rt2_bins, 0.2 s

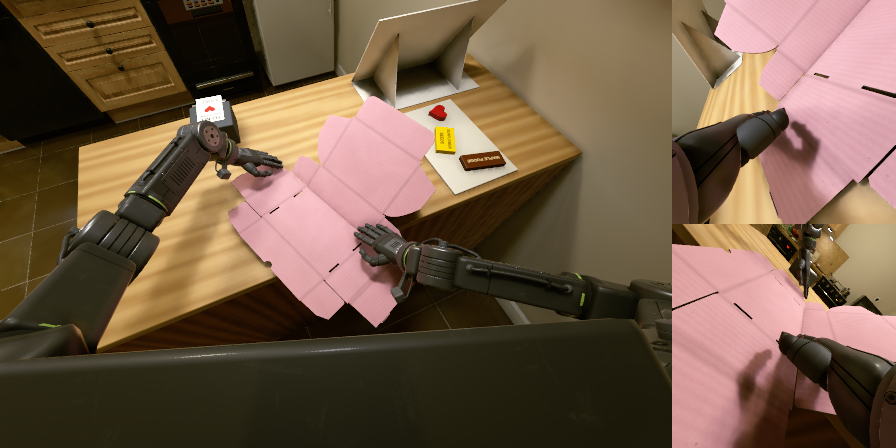R 347 -125 843, 4 3 -100, 83 55 5, 39, tips 45 73 63, 22 121 81, 4 128 86, -15 123 81, -32 104 71. L 608 195 847, -7 12 -99, -54 83 14, 38, tips 44 -74 63, 22 -121 81, 3 -129 86, -15 -123 81, -33 -104 71. Base. Head -4 61. Camera 118 -5 1463, 47 -3 -88, -6 -100 0

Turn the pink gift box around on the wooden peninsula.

0 145 117 127 128 128 136 133 128 128 128 128 128 128 128 128 128 128 128 128 128 128 128 114 147 128 128 127 125 135 128 128 128 128 128 128 128 128 128 128 128 128 128 128 128 128 128 128 128 128
